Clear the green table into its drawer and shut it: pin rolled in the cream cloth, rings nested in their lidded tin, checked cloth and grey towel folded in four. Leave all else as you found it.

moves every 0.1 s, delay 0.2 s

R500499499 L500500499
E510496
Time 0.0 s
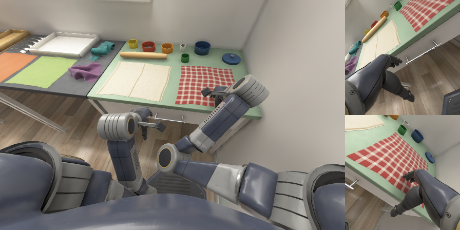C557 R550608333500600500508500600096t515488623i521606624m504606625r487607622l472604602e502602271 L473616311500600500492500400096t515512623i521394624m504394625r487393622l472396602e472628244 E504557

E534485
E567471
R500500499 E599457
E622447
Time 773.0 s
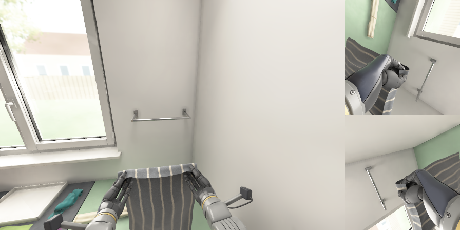C517 R521589350449466579535576555000t516543622i521557625m504558625r488552622l473555609e548646247 L454589340526465590549424457000t516455622i521443625m505444624r487448622l473445609e452646234 E491517

hold
E502512
E509538
E517572
E523600
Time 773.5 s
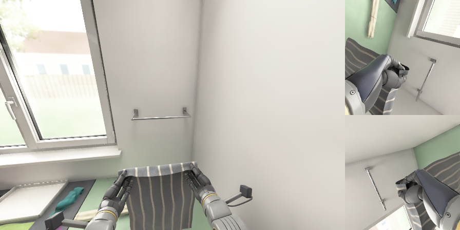C519 R522589350450466579535576555000t516543622i521557625m504558625r488552622l473555609e548646247 L454588340526466590548424457000t516455622i521443625m505444624r487448622l473445609e452646234 E492519

E526612
E524605
E518578
hold
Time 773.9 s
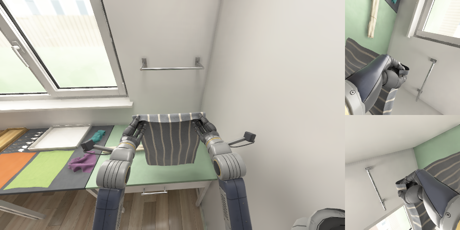C542 R534580350458466584540576551000t516543622i521557625m504558625r488552622l473555609e549637245 L465579346535466587544424452000t516455622i521443625m505444624r487448622l473445609e453637241 E497542

hold
hold
hold
hold
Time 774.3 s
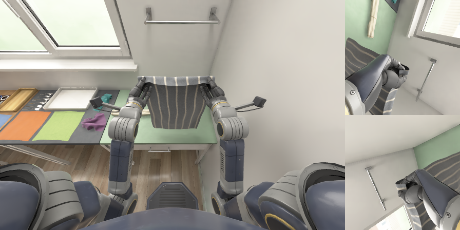C554 R539576350462466586543576549000t516543622i521557625m504558625r488552622l473555609e550633245 L471575350539466585542424450000t516455622i521443625m505444624r487448622l473445609e453633246 E500554

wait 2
R500503497 L500503497
R500507494 L500508495
R499509493 L500509493
R499509493 L500509492
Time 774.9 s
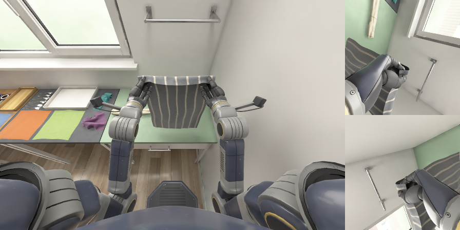C554 R539577350462466586543576549000t516543622i521557625m504558625r488552622l473555609e551633242 L471577350539466585542424450000t516455622i521443625m505444624r487448622l473445609e451633244 E500554

R499509493 L499509493
R500509493 L499510494
R500510494 L500509494
R500509494 L500509494
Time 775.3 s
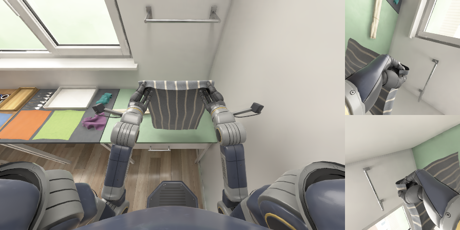C554 R539581347462466586543576549000t516543622i521557625m504558625r488552622l473555609e555632236 L471581347539465585542424450000t516455622i521443625m505444624r487448622l473445609e445633239 E500554

R500509493 L500509494
R500509493 L500510494500500501500
R499509493 L500509494
R499509494 L500509494e494497488
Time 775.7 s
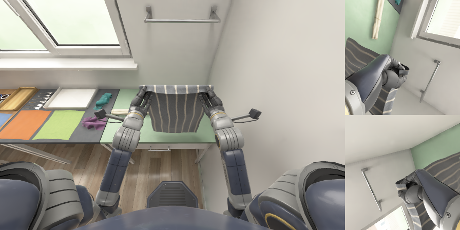C554 R539585345462466586543576549000t516543622i521557625m504558625r488552622l473555609e558631231 L471585346539466585542424450000t516455622i521443625m505444624r487448622l473445609e440632236 E500554

R500509496 L500509495e500498487
R501509497 L499509497e503498488
R500508498 L500508498e504498490
R500508499 L500507499e504498492
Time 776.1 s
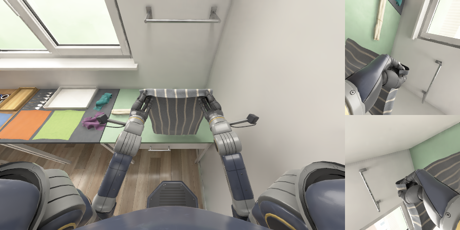C554 R539590344462466586543576549000t516543622i521557625m504558625r488552622l473555609e562630225 L471590344539466585542424450000t516455622i521443625m505444624r487448622l473445609e438631229 E500554

R500507500 L500507500e503499494
R500506501 L500507501e503499496
R500506502 L500506503
R500505504 L500505505499500500500
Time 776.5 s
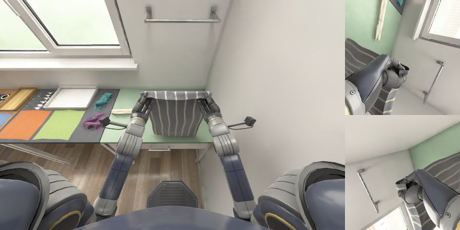C554 R539593344462465586543576549000t516543622i521557625m504558625r488552622l473555609e563629223 L471593344539466585542424450000t516455622i521443625m505444624r487448622l473445609e439630226 E500554

R500504506499501500500 L499504506
R500503508 L499504507499500500500
R499503508499500500500 L500504508499500500500
R500504508498500500500 L500503508499500500500
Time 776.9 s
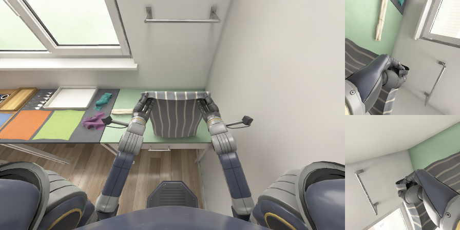C554 R539595347463466586543576548000t516543622i521557625m504558625r488552622l473555609e562630224 L471595347539467586542424451000t516455622i521443625m505444624r487448622l473445609e440631228 E500554

R500504507 L500503507498500500500
R500503507499500499500 L500503507
R500503508 L500504508499500500500
R500504508499500500500 L500505508499500500500
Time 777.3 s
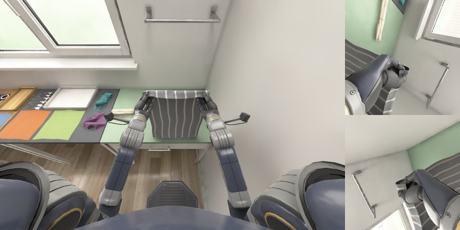C554 R539597350462468587543577547000t516543622i521557625m504558625r488552622l473555609e560631228 L471597351539469586542423453000t516455622i521443625m505444624r487448622l473445609e442631231 E500554

R500505509 L500505508499500500500
R500506509498500500500 L500506509499500500500
R500507509498500500500 L500507509498500500500
R500508510498500500500 L500508510497500500500
